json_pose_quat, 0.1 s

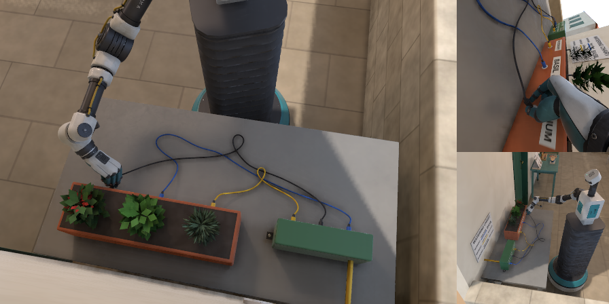R 504 -530 858, 50 -21 -84, 39 92 0, 2, tips 16 35 125, 16 60 126, 7 44 67, -10 42 60, -22 41 54. Base. Camera 924 -144 2075, -36 2 -93, 16 99 -4
{"arm": {"position": [0.504, -0.530, 0.858], "rotation": [0.275, 0.193, 0.940, -0.054], "gripper": 0.002, "thumb": [0.016, 0.035, 0.125], "index": [0.016, 0.060, 0.126], "middle": [0.007, 0.044, 0.067], "ring": [-0.010, 0.042, 0.060], "little": [-0.022, 0.041, 0.054]}, "base": [0.000, 0.000, 0.000]}

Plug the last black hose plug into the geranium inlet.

{"arm": {"position": [0.506, -0.531, 0.858], "gripper": 0.000, "thumb": [0.016, 0.041, 0.123], "index": [0.017, 0.054, 0.124], "little": [-0.021, 0.041, 0.053]}}
